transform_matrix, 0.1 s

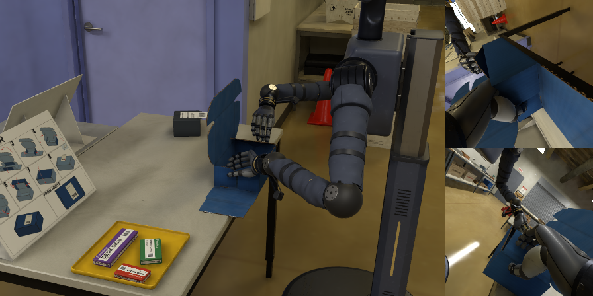R 370 -70 857, -7 50 -86, -12 86 50, 41, tips 15 18 124, 21 74 125, 4 74 124, -13 76 122, -28 78 109. L 429 156 816, 93 -1 -37, 6 99 14, 0, tips 20 -41 124, 28 -54 126, 5 -51 124, -12 -47 120, -28 -50 110. Base. Camera -48 1661 1572, 30 -87 -39, -95 -32 1
right matrix: -0.991 -0.117 -0.068 0.370 -0.135 0.856 0.498 -0.070 0.000 0.503 -0.864 0.857; gripper: 0.041; thumb: 0.015 0.018 0.124; index: 0.021 0.074 0.125; middle: 0.004 0.074 0.124; ring: -0.013 0.076 0.122; little: -0.028 0.078 0.109
left matrix: -0.369 0.064 0.927 0.429 0.155 0.988 -0.006 0.156 -0.916 0.142 -0.375 0.816; gripper: 0.000; thumb: 0.020 -0.041 0.124; index: 0.028 -0.054 0.126; middle: 0.005 -0.051 0.124; ring: -0.012 -0.047 0.120; little: -0.028 -0.050 0.110
base: 0.000 0.000 0.000

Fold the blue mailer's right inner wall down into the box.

right matrix: -0.991 -0.124 -0.053 0.369 -0.135 0.923 0.360 -0.065 0.004 0.364 -0.931 0.843; gripper: 0.035; thumb: 0.015 0.019 0.124; index: 0.021 0.075 0.125; middle: 0.004 0.076 0.125
left matrix: -0.362 0.059 0.930 0.432 0.164 0.987 0.001 0.158 -0.918 0.153 -0.366 0.807; thumb: 0.018 -0.068 0.111; index: 0.020 -0.036 0.118; middle: 0.005 -0.046 0.121; ring: -0.012 -0.048 0.120
